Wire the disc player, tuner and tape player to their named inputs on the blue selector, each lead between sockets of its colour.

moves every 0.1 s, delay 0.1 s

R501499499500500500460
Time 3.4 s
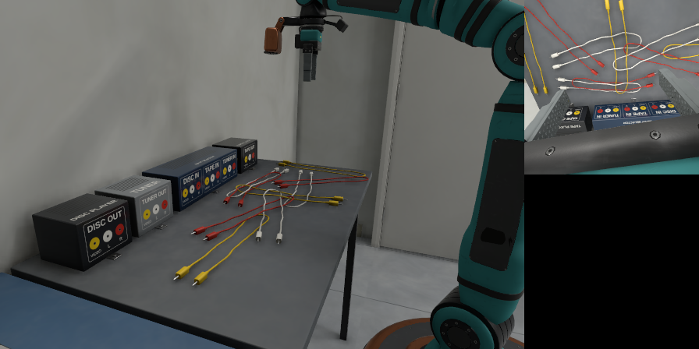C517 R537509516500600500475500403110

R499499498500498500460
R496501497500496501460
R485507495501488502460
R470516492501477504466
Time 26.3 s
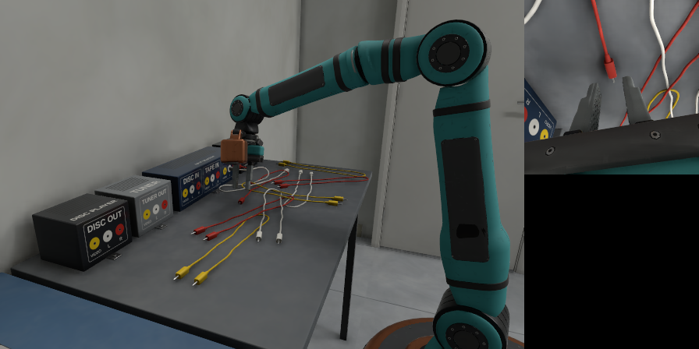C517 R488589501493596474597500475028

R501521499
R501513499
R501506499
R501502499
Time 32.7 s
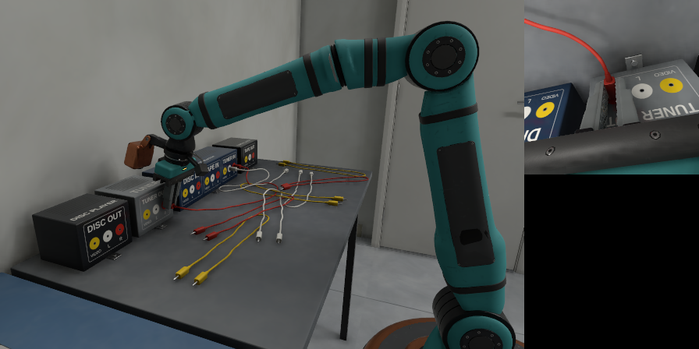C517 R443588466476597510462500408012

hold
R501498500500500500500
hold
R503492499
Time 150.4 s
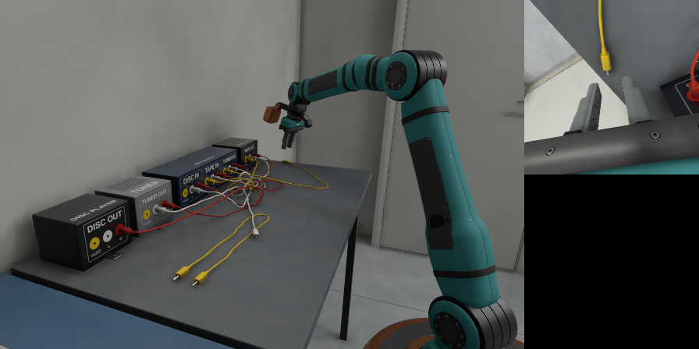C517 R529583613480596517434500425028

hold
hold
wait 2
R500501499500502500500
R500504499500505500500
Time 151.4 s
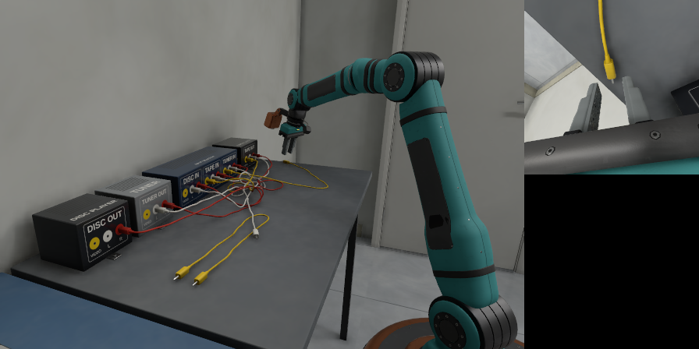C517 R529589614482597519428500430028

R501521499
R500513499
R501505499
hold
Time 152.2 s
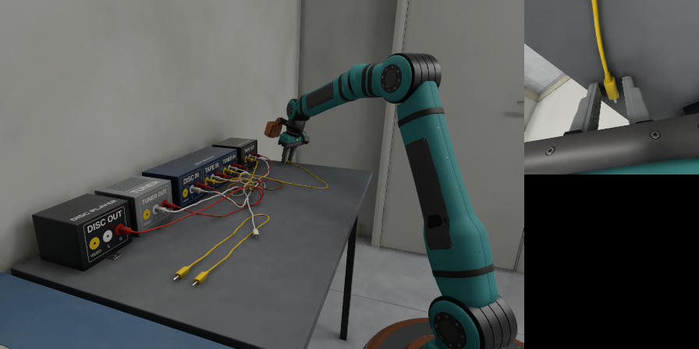C517 R529598614482597519427500432027

hold
R501498499
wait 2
R501492499
R500483498
R499462496
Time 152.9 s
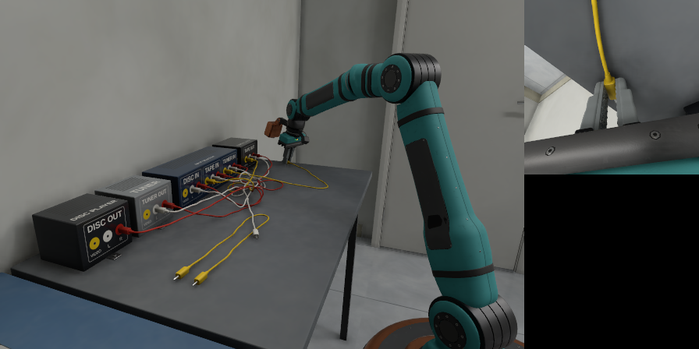C517 R529598614483597519426500433012

R496445490500499500500
R489439476500498500500
R482447459500496500500
R473465442500495500500
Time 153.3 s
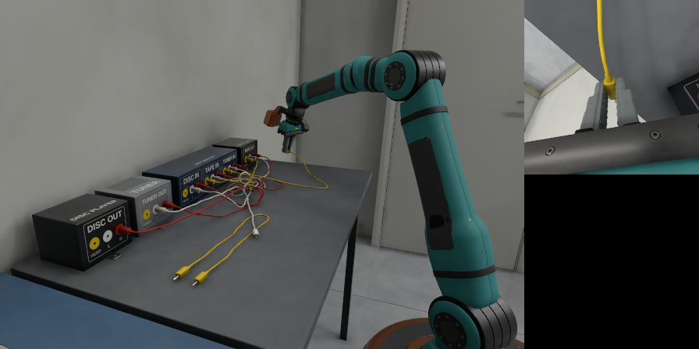C517 R528583611482597519427500432012

R468481430500495500500
R465493424500495500500
R464498422500494501500
R463499421500494501500
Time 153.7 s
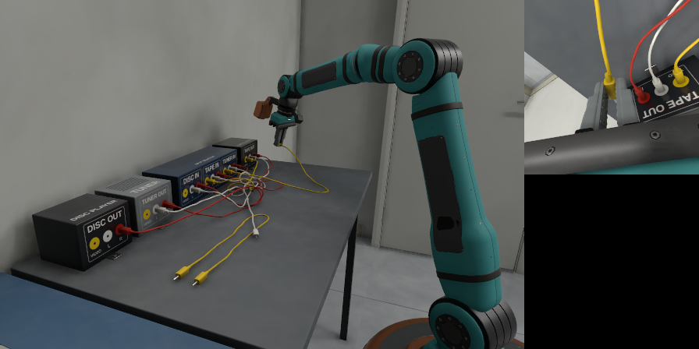C517 R517574591482597519430501428012

R463498421499494501500
R463498420499494500500
R463498421499494500500
R463499421499494500500
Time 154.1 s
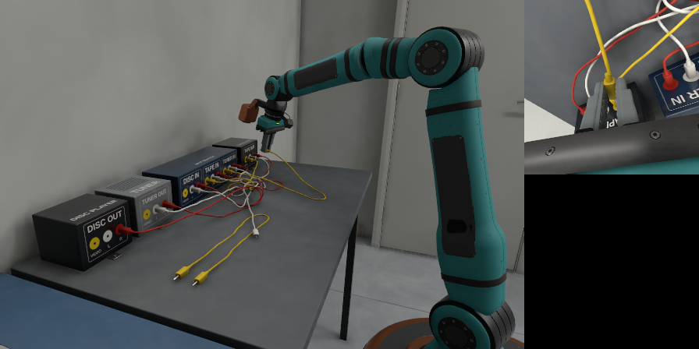C517 R505574564480596517436501423012

R463499421500494501500
R463499421500494501500
R463498421500494501500
R463499421499494500500
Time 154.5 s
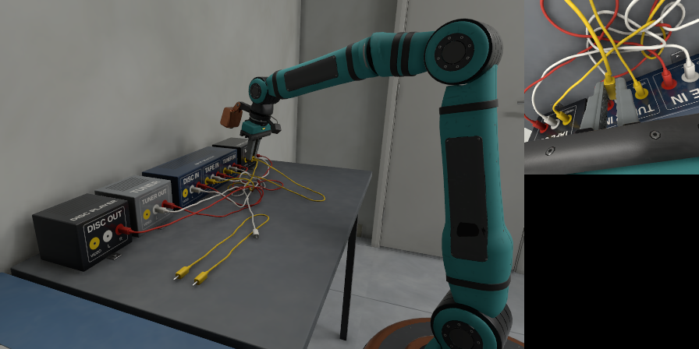C517 R492575538479596516441501419012

R463499421499494500500
R463499420499494500500
R463498420499494500500
R463498421499494501500
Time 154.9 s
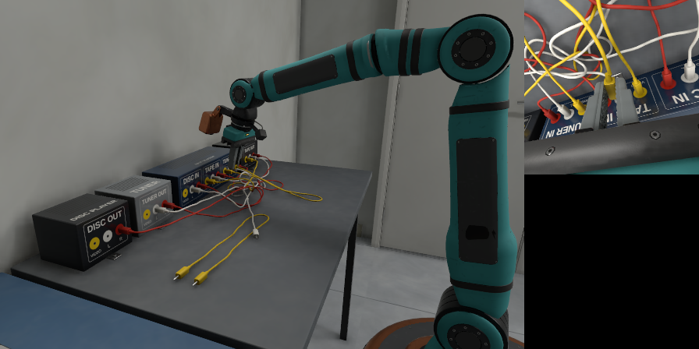C517 R479575512478597515447501415012

R462499421499494501500
R462499421499494501500
R462499420499494500500
R462499421499494500500
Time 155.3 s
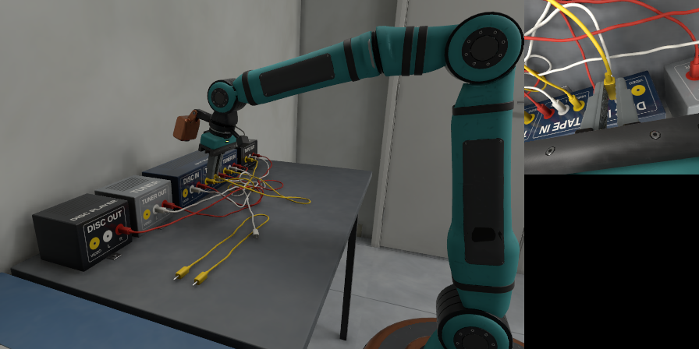C517 R466575486477596513453501412012

R463499422499494500500
R464498426499495500500
R467500433499495500500
R473505449
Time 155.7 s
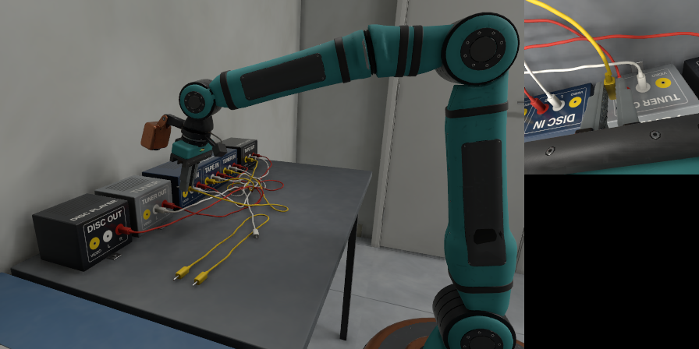C517 R454574460477597511459501409012

R478512467500497501500
R482524486
R483533498
R487531503
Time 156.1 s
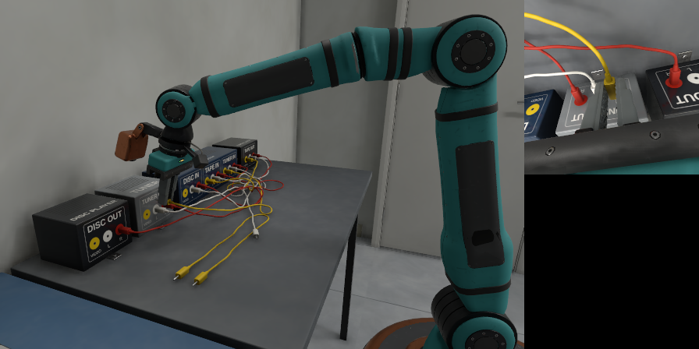C517 R445578446476597511462501407012

R491522503
R496510502
R499503501
hold
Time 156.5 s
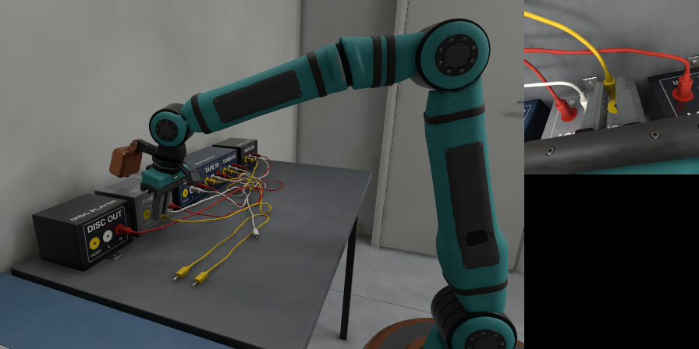C517 R441587447476597510462500407012

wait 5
R501499501
hold
hold
hold
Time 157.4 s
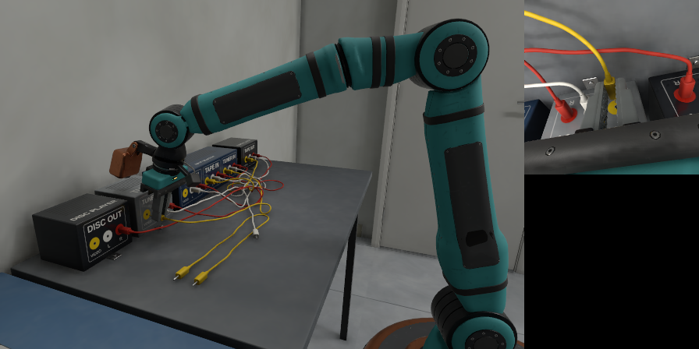C517 R441588447476596510462500407012

hold
R499498501
R497498502
R495498503
R495498503
R495499503
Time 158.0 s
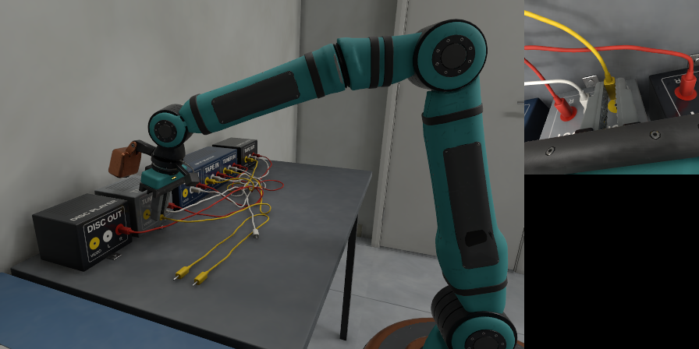C517 R440588448476597510462500407012

R495499503
R494499503
R494499503
R493499503
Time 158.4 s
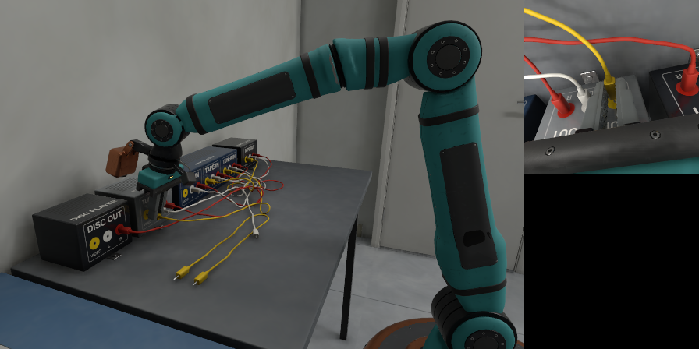C517 R438587449476597510462500407012

R494499503
R493499504
R492499504
hold
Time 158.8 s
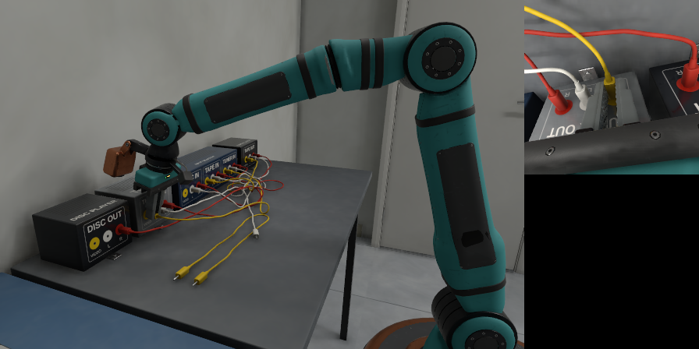C517 R437587449477597510462500407012

hold
hold
R495499503
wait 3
R499499502
R502499500
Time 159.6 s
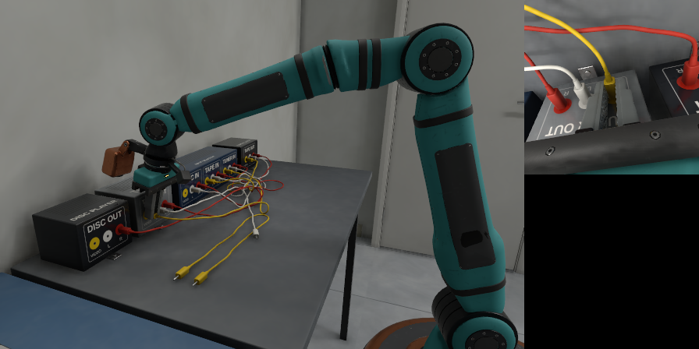C517 R436587450478597510462500408012

hold
hold
hold
R502499501500500500516
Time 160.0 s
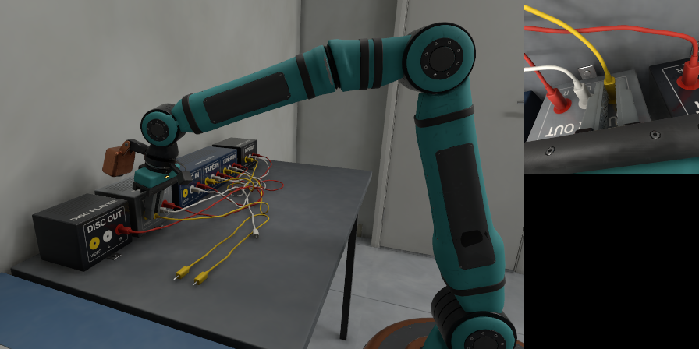C517 R436587450476597510462500407012

hold
hold
hold
R502494499
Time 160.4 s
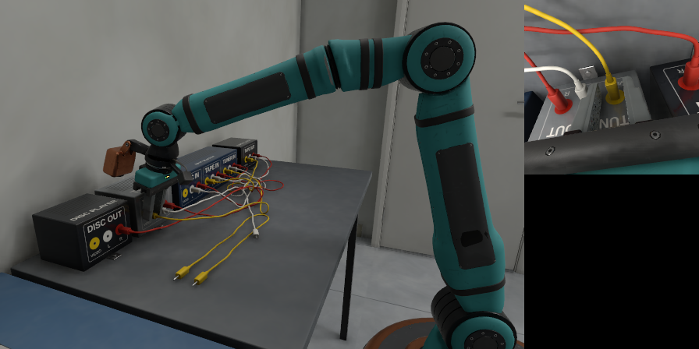C517 R437588450476597510462500407028

R505488498
R508480497500499501500
R513476497500496501500
R520478497500488500500
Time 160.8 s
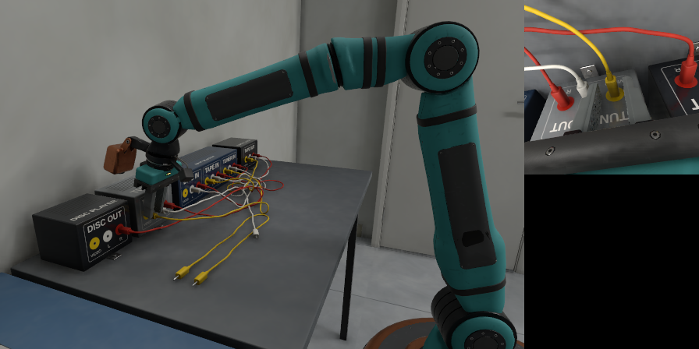C517 R438585449476597510462500407028

R529486499500477500500
R539494500500465500500
R547497501500455500500
R553499500500449500500
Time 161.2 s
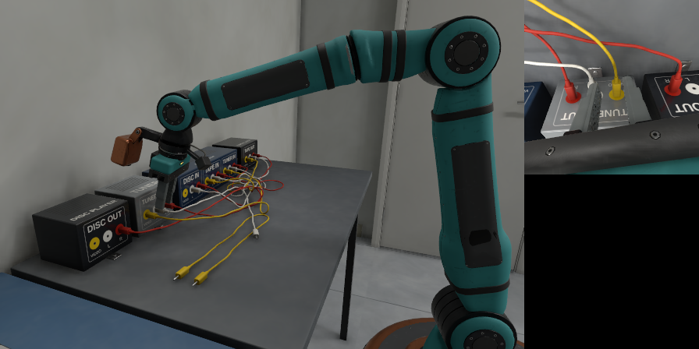C517 R446580449474596505484500401028

R555499500500446500500
R556499499500444500500
R558499500500443500500
R560499500499441500500
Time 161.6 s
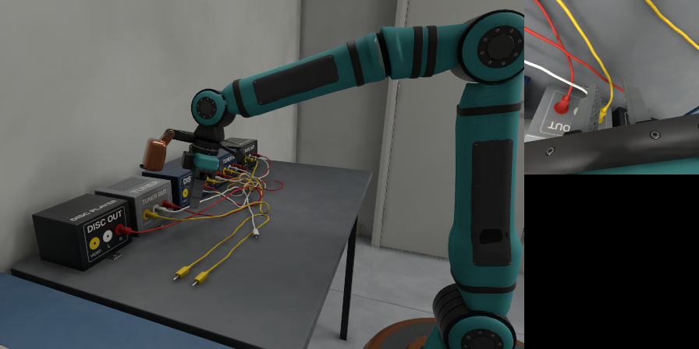C517 R464580449476596489543501410028

R561499500499440499500
R561499500499440499500
R558499500500443499500
R552500500500449499500
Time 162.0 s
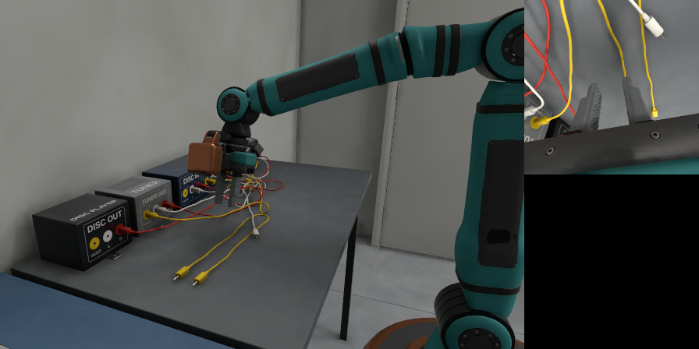C517 R484580448488596476591501458028

R540506500500462499500
R526512500500475499500
R514515500500487499500
R506514500
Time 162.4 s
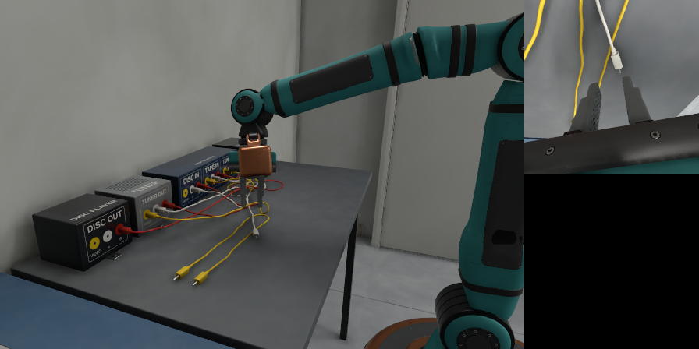C517 R498581448500596473600501506028

R503509500500498499500
hold
hold
hold
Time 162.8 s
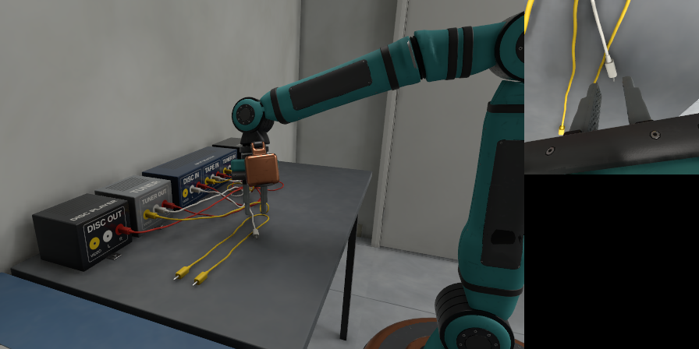C517 R500585449503596473599500512028

R500499499501500500490
R500501498503500500500
R500504497506500501500
R501512495509500501500
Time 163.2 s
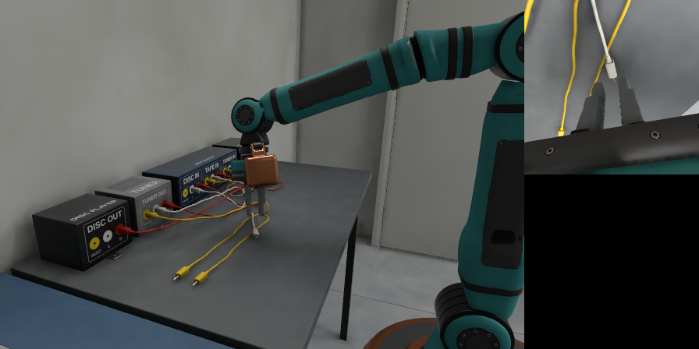C517 R499586448503597475599500512018

R502519494511500502500
R501525495509500501500
R501526497
R501521499
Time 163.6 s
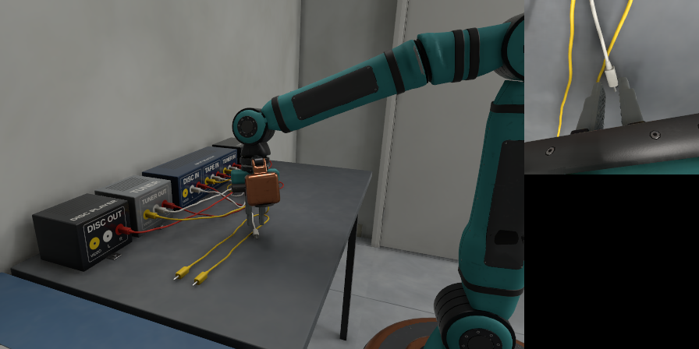C517 R500592447502599485599500512018

R501513500
R501506500
hold
hold
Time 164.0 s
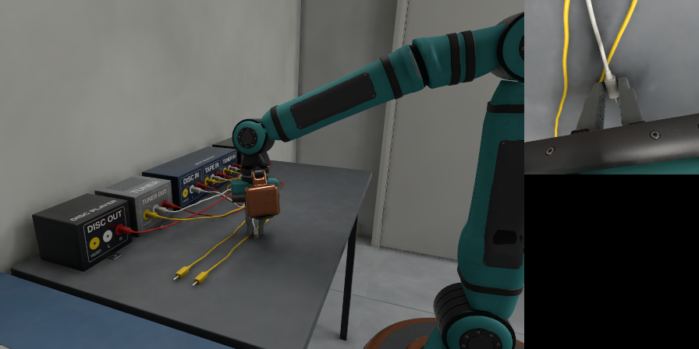C517 R500597446502599486599500511018

R501499500500500500482
hold
hold
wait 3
R500493500
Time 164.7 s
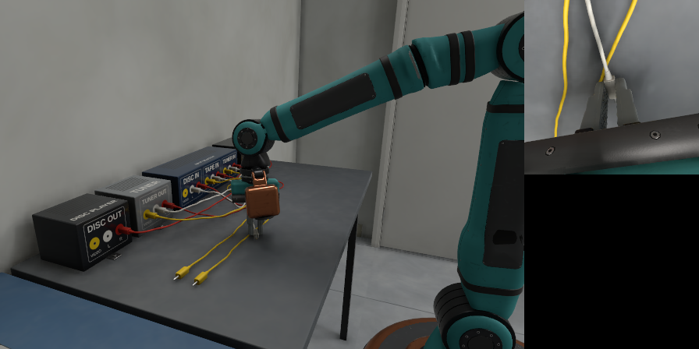C517 R500597447502599486599500511012

R500485500500501501500
R499469499500503501500
R496457497500506500500
R488457494500515500500
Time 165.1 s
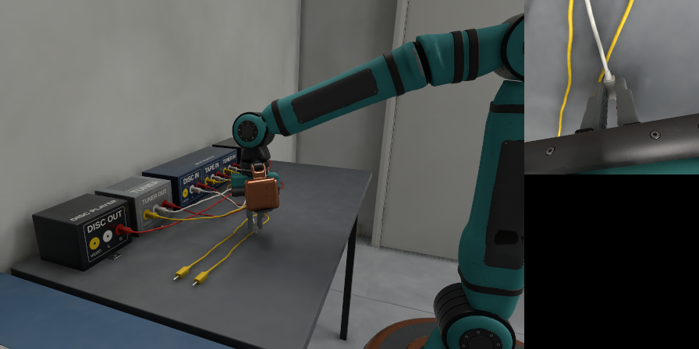C517 R499591446501599486600500510012

R478466491500526500500
R468480487500538500500
R461490484500546500500
R458496482500551501500
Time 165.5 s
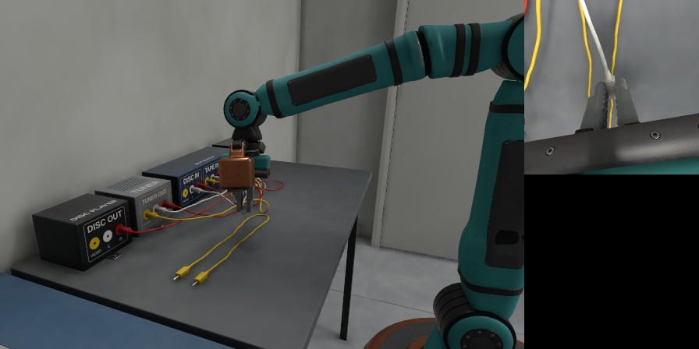C517 R491581443498599487598500478012

R456498481500552501500
R456499481500553501500
R455499480500553501500
R456499481500553501500
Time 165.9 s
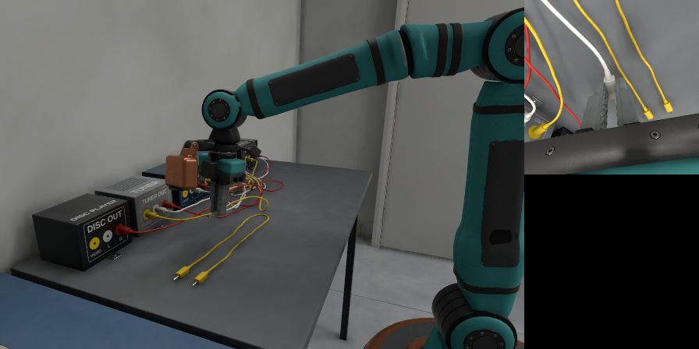C517 R477581438491599491567500426012

R456499481500553501500
R456499481500553501500
R456499481500553501500
R460499482500548501500
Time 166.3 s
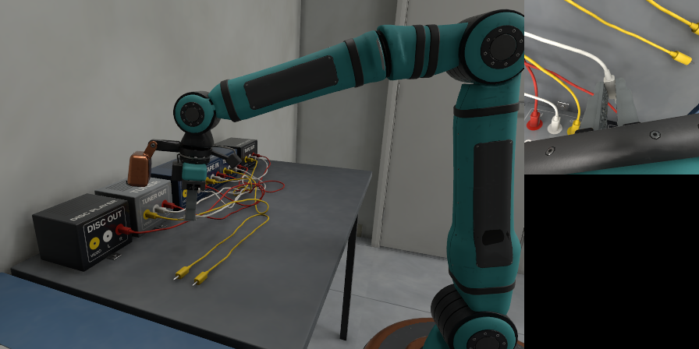C517 R462581431488599499512500401012

R466499485500542501500
R476499489500530500500
R486499494500519500500
R494498497
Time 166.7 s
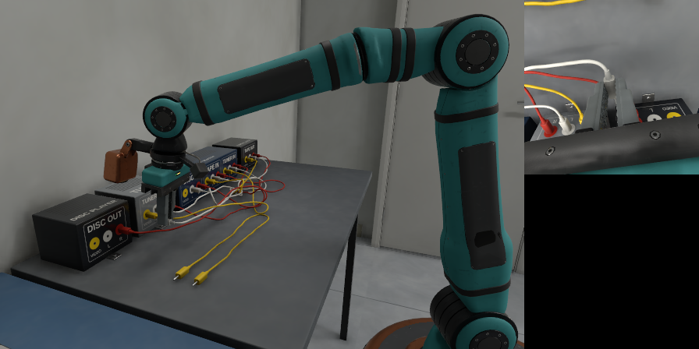C517 R450581427488599505467501406012

hold
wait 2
R500499500
R499499499
R497499498
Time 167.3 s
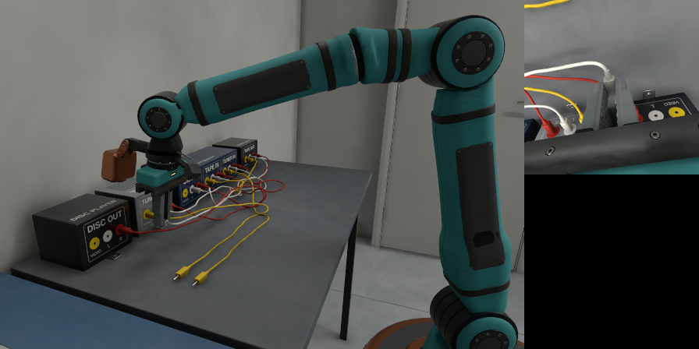C517 R449581426488599506463501407012

R496498497
R495498496
R494498496
R494499496
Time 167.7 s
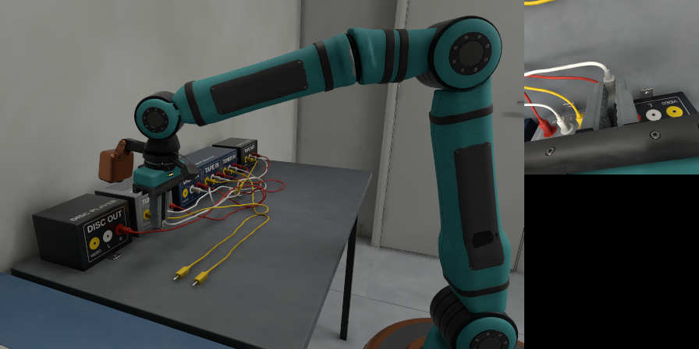C517 R448581426488599506463501407012

R494499496
R495499496
R495498496
R494498496
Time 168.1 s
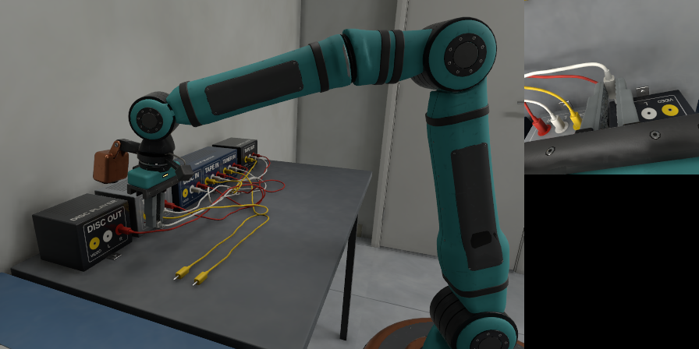C517 R446581424489599506463501407012

R494498496
R494499496
R494499496
R494499496
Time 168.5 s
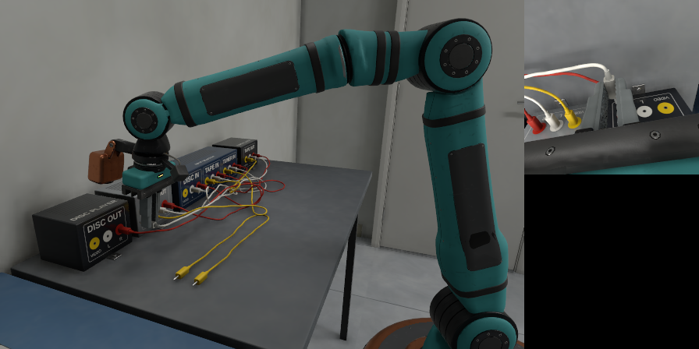C517 R443581423489599506463501407012

R494499496
R494498496
R494498496
R494498496
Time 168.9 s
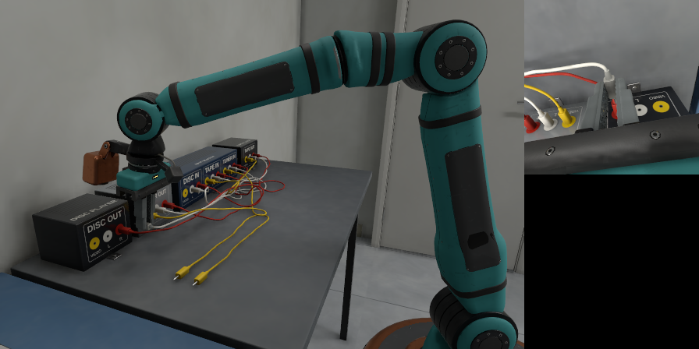C517 R441581422489599506463501407012

R494499496
R495500497
R495501497
R494501497
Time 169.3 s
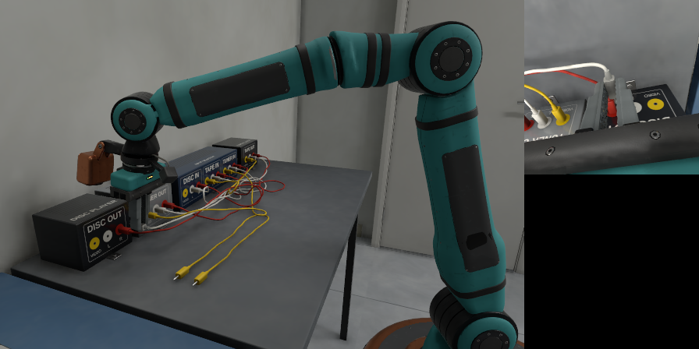C517 R439581421488599506463501407012

R494501497
R494500497
R494500498
R494500498
